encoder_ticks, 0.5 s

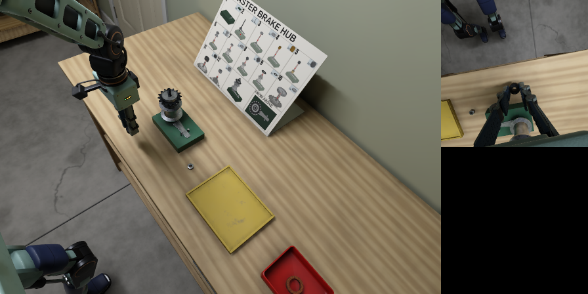R joints -14 34 14 108 -12 39 32, 457 198 940, 0 0 -100, -6 100 0, 25. Torso joints 412. Base. Camera 317 -296 1573, 40 37 -84, 77 -64 8
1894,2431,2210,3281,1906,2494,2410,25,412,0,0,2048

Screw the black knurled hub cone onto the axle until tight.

1959,2425,2259,3078,1916,2711,2205,0,412,0,0,2048
